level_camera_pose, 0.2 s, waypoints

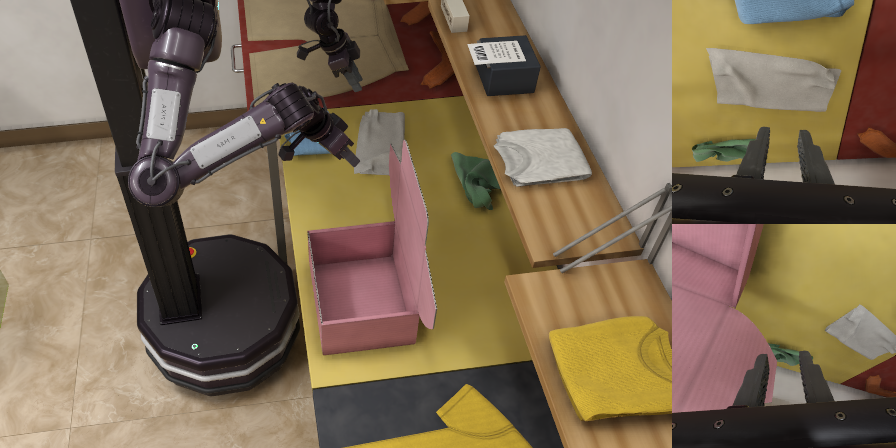R 19 1126 1190, 48 85 21, -58 13 80, 31. L 45 1202 1550, 43 90 0, 6 -3 100, 28. Base. Camera 1397, -1 75 66, 100 1 0
R505782547548585521442513580031 L511800637543590500506497600028 B500500500

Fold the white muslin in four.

R504781548548585520442514580031 L511801638543590500506498600028 B500485500
